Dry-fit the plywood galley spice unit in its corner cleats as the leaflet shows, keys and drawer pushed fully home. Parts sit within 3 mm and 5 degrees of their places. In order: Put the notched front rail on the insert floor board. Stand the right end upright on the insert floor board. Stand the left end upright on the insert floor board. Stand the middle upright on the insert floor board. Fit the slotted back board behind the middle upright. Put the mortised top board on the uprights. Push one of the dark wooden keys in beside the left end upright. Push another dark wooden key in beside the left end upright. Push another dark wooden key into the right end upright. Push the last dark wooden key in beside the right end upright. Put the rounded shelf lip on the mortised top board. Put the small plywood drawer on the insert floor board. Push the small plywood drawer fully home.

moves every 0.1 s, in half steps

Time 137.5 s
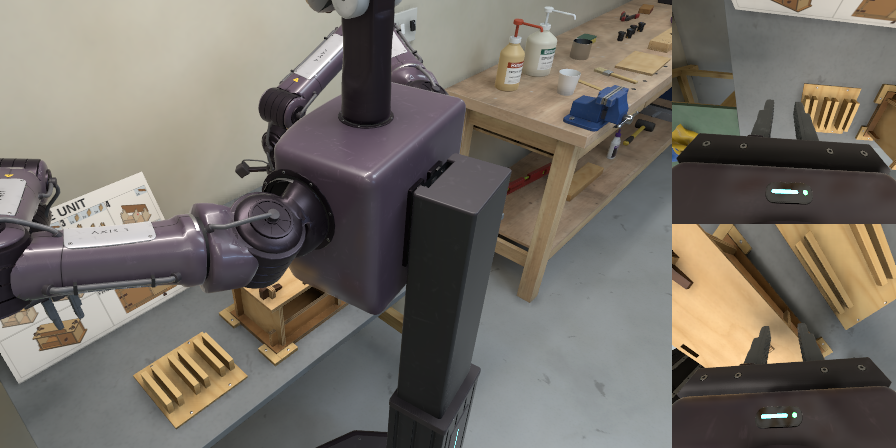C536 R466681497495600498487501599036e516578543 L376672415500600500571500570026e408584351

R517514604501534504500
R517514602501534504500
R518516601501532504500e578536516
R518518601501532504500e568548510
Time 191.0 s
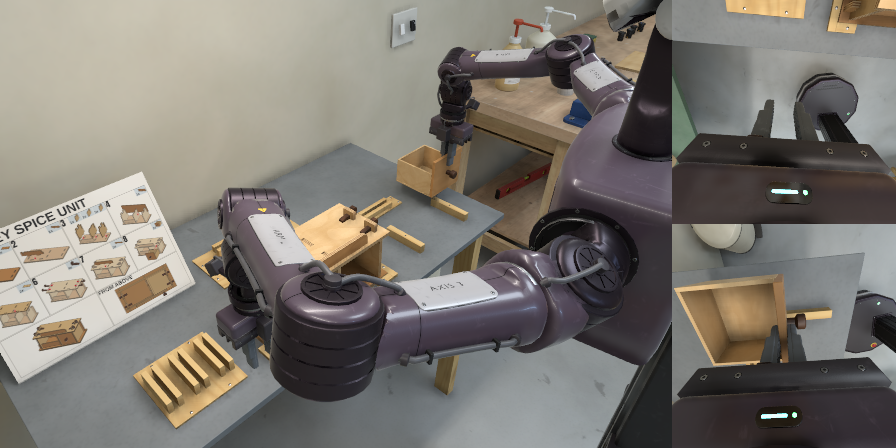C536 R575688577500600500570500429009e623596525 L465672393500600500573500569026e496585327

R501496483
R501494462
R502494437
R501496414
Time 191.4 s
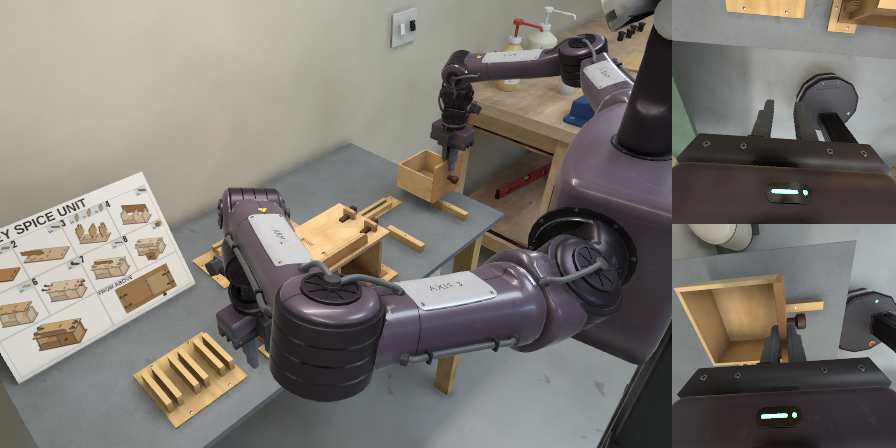C536 R575687570500600501570500429009e630595525 L465672392500600500573500569026e496585327

R497496401
R496496397
R496498397
R496498397
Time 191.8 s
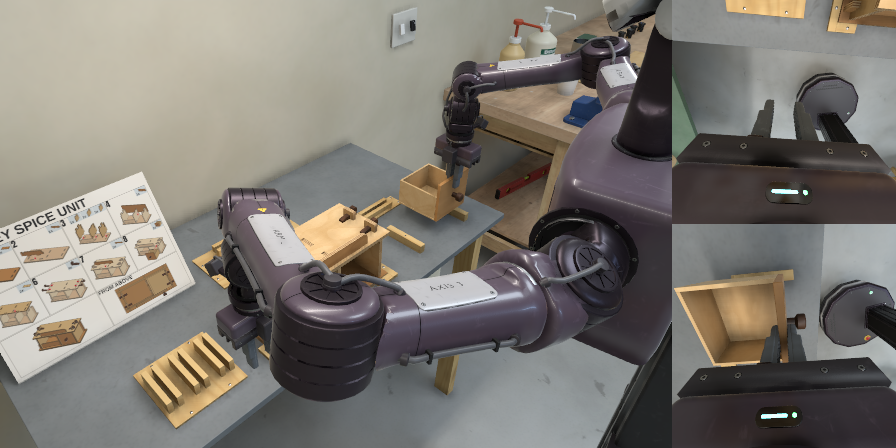C536 R574687545500600501570500429009e641596524 L465672392500600500573500569026e496585327

R497498394e510494497
R497496394e504496499
R497496396e498502501
R497498396e492500502
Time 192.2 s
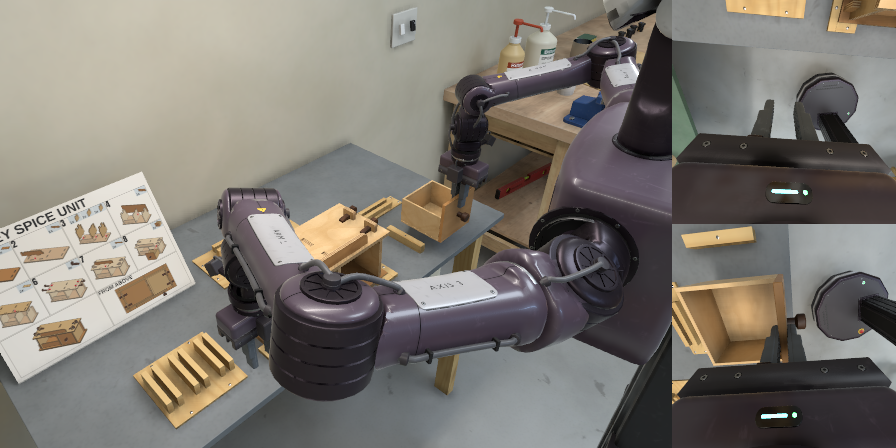C536 R573687522500600501570500429009e643596523 L465672392500600500573500569026e496584327

R496498397e480500504
R496498399e475496506
R496494399
R497488403
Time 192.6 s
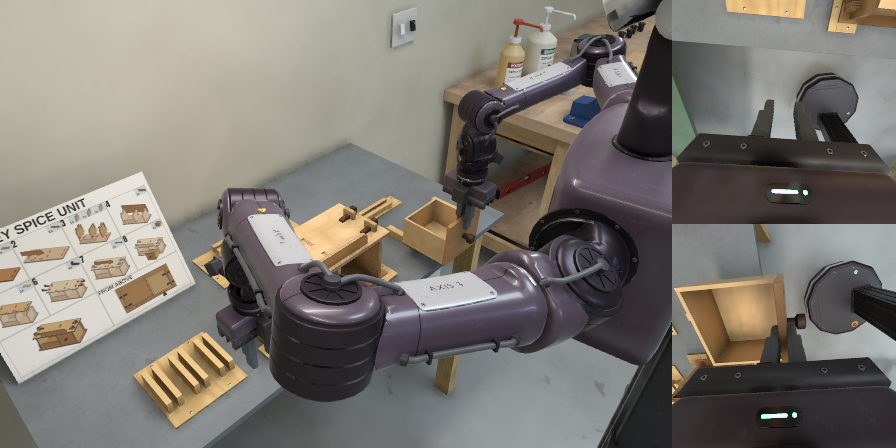C536 R572687502500600501570500429009e638595524 L465672392500600500573500569026e496585328

R496472420e457480503
R492450440e460460498
R490426459e474434491
R488412474e484418482
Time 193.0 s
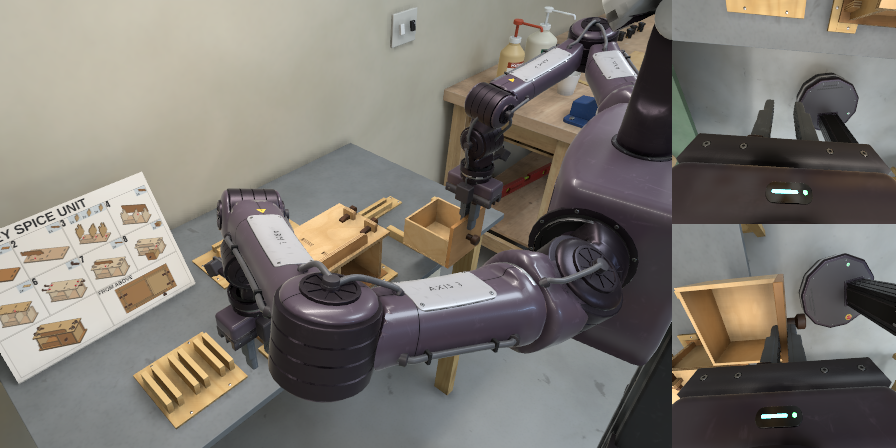C536 R570674487500600500570500429009e631586523 L465672392500600500573500569026e496584328

R483420478e480420477
R477442472e469438480
R465478462e445464485
R457512455e423486488
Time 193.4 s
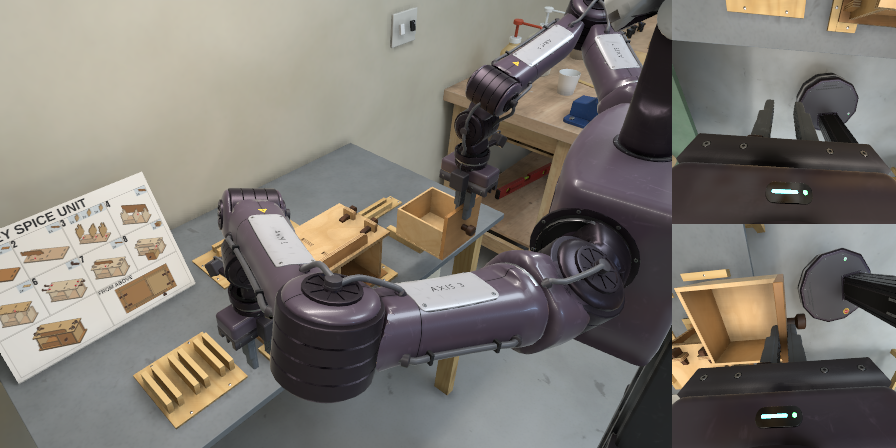C536 R565664481500600501570500429009e624573519 L465672392500600500573500569026e496584328

R451540448e406502487
R448556445e397514484
R449562442e395524478
R451564444e400540474
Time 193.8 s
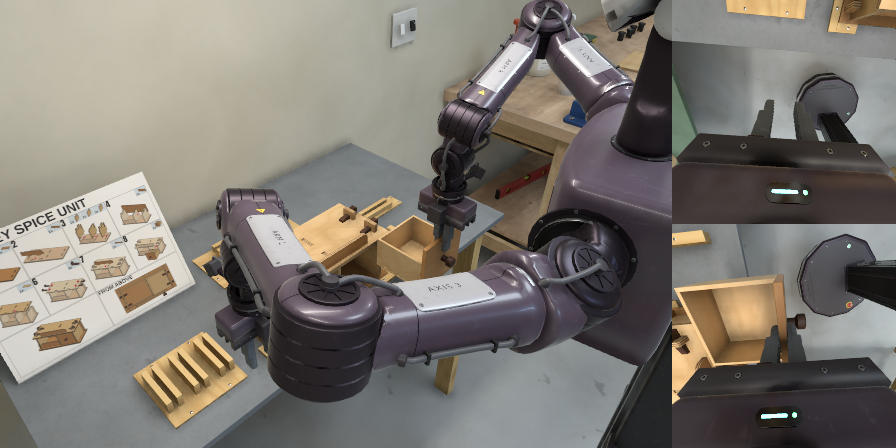C536 R552678468501600501570500429009e601575515 L465672392500600500573500569026e496584328

R451564444e408550472
R449562444e414548464
R452558452e426542462
R455550464e441536464
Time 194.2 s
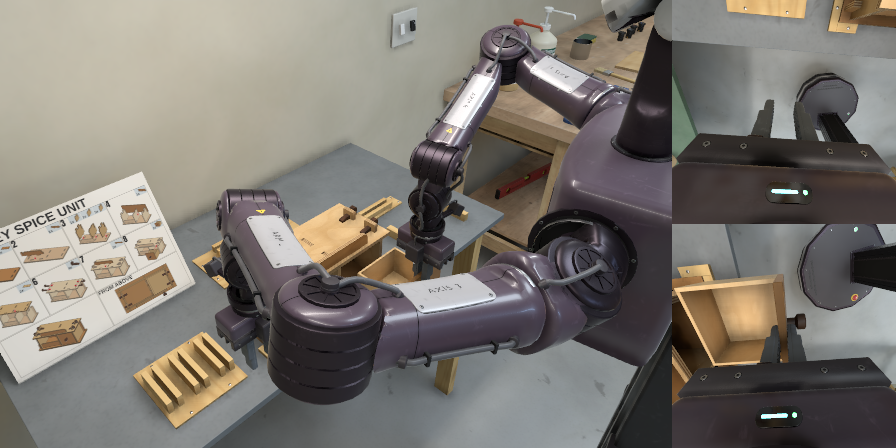C536 R540692456501600500570500429009e582586507 L465672392500600500573500569026e496585327

R464534484
R471518502501498502500
R482506510
R491502511501500502500
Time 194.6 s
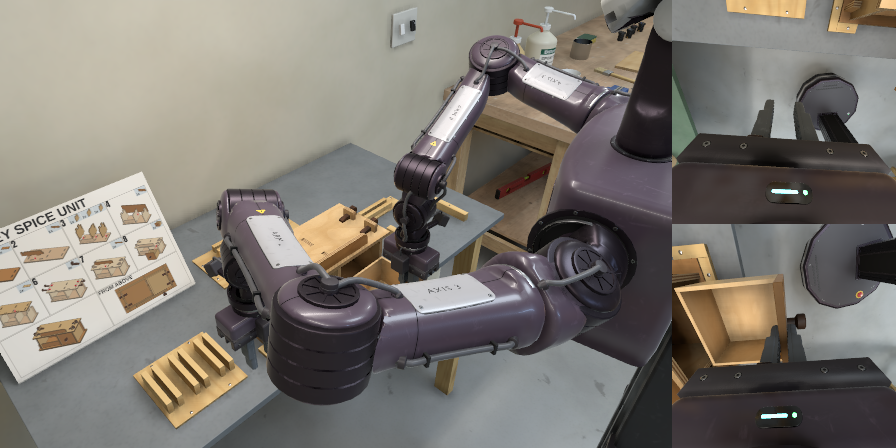C536 R534696456500600500571500429009e576589504 L465672392500600500573500569026e496585327

hold
hold
R502496501
hold
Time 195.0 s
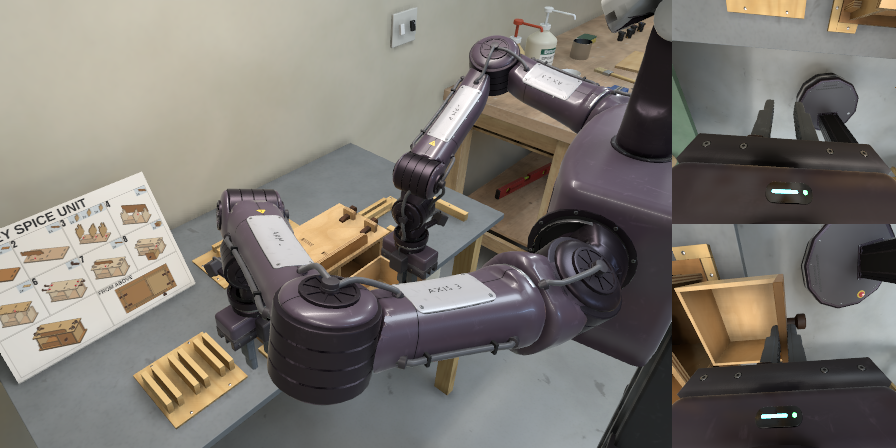C536 R534696456500600500570500429009e577589504 L465672392500600500573500569026e496585327

hold
hold
R502498501
R503500503
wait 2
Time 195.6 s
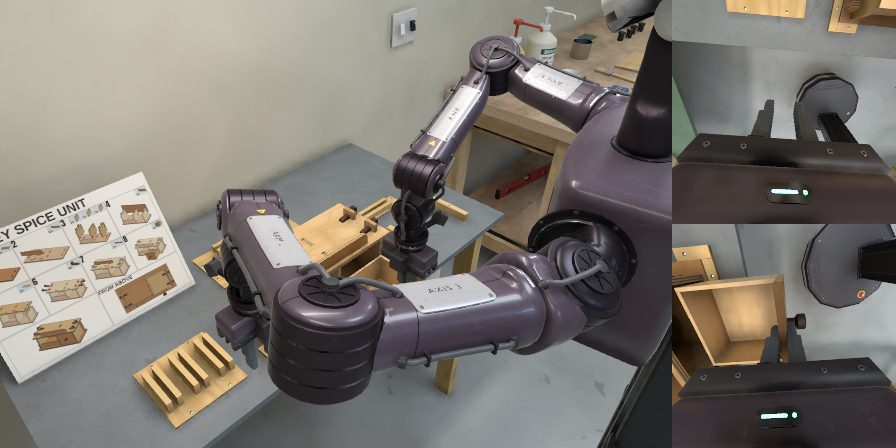C536 R534696457500600500570500429009e577589504 L465672392500600500573500569026e496585327

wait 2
R502498501
R501498504
hold
R499498504
R498498507
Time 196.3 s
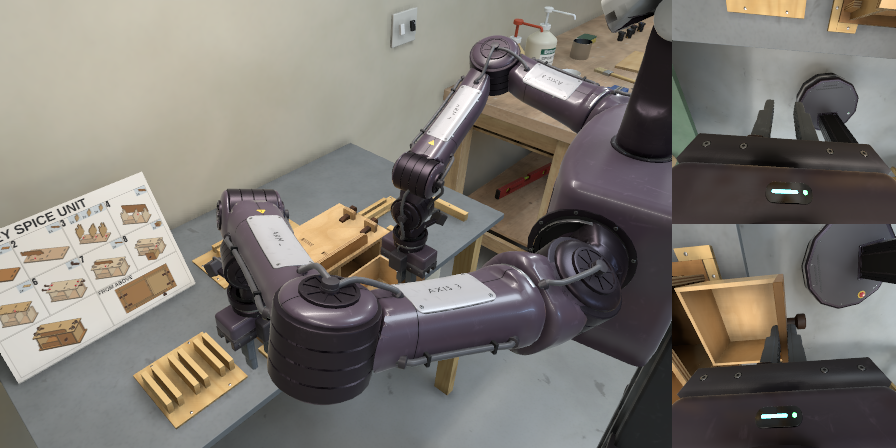C536 R533696457500600500571500429009e577590504 L465672392500600500573500569026e496585327

R497498509
R495498510
R496498507
hold
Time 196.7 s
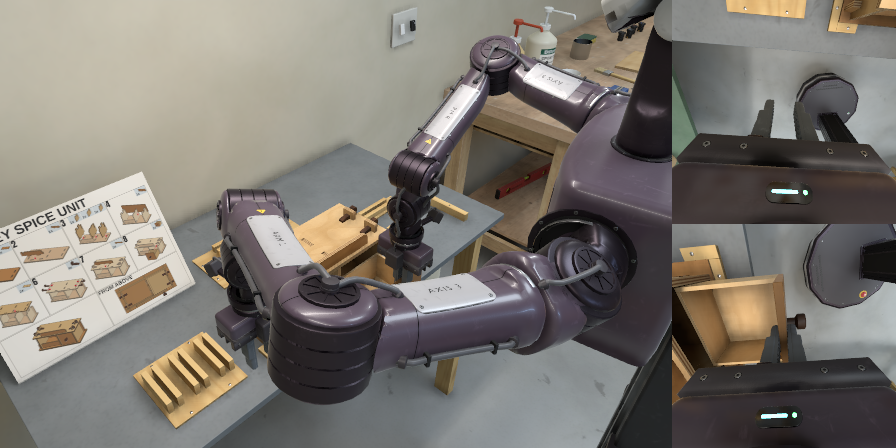C536 R532697459500600500570500429009e577590504 L465672392500600500573500569026e496585327

hold
R501498502
R494498508
R488500516
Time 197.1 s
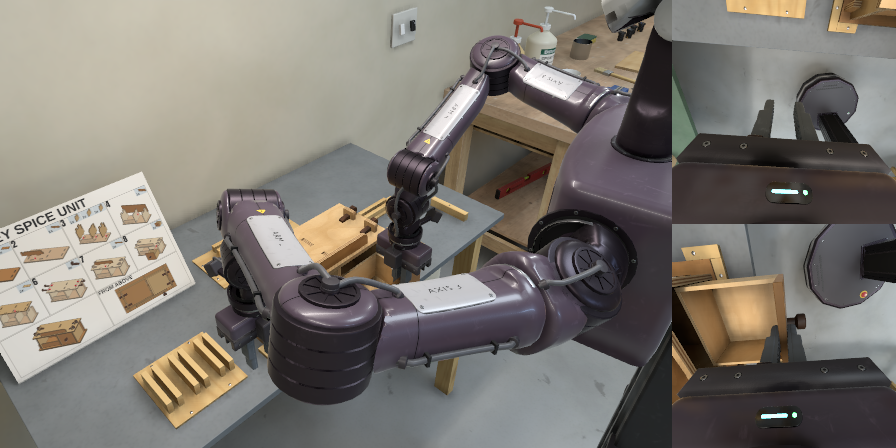C536 R531697460500600500571500429009e577590504 L465672392500600500573500569026e496585327

R479500525
R473498534
R471498534e494498494
R469498535e491496490
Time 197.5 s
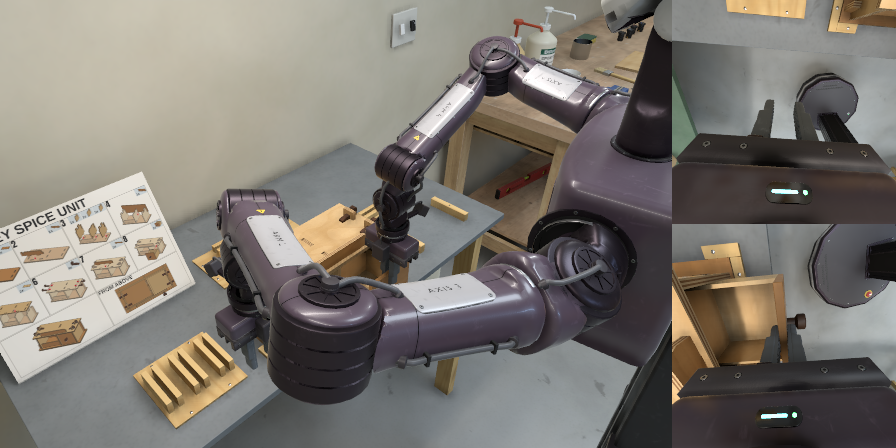C536 R524697467500600500570500429009e577590504 L465672392500600500573500569026e496585327

R470498532
R474498531501502502500
R479498525
R484500522
